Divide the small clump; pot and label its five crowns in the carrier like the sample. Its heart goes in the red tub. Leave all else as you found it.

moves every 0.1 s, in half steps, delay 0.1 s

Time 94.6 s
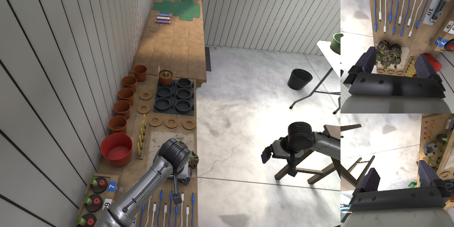C549 R619684348500600500400500508094e692649315 L510678324500600500400500508094e463647259

hold
R500496500 L500496500
R500484500e500484500 L500484500e500484500
R500470500e500468500 L500470500e500468500
R499454502e500456500 L500456500e500456500
R500446500e500452500 L500446500e502452501
R500446500e498452499 L500446500e502452501
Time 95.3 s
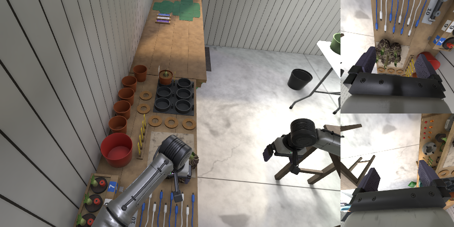C549 R619678348500600500400500508094e692644315 L510673324500600500400500508094e463642259

R500456500e500458500 L500456500e502460501
R500462500e500462500 L500462500e500464500
R500464500e500462500 L500464500e500462500
R500464500e500462500 L500464500e500462500
R500464500e500462500 L500464500e500462500
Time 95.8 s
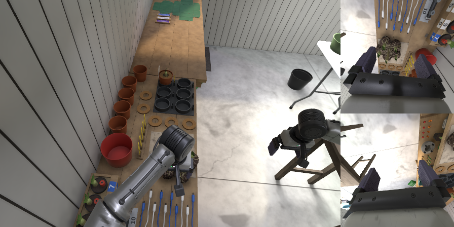C549 R619666348500600500400500508094e692633315 L510661324500600500400500508094e463631260

R500462500e500462500 L500462500e500462500
R500464500e500464500 L500464500e500462500
R500464500e500464500 L500464500e500462500
R500470500e502466501 L500470500e498466499
R500482500e502476501 L500482500e498474499
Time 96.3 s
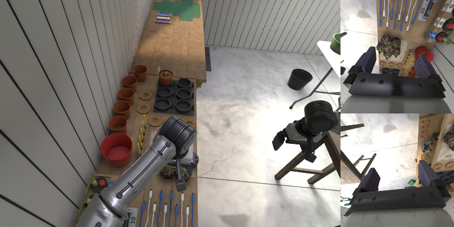C549 R619657348500600500400500508094e692623315 L510651324500600500400500508094e463621260

hold
hold
hold
hold
hold
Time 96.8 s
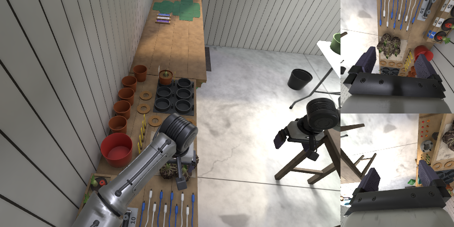C549 R619655348500600500400500508094e692620315 L510649324500600500400500508094e463618259

B501500502
B504500507
B508500514
B513500521
B517500527
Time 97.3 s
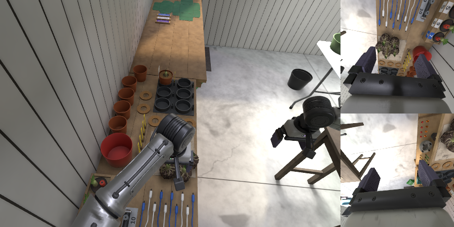C549 R616655351500600500400500505094e691620318 L508649323500600500400500505094e462618258

B522499533
B526498540
B530498546
B535497552
B540494557
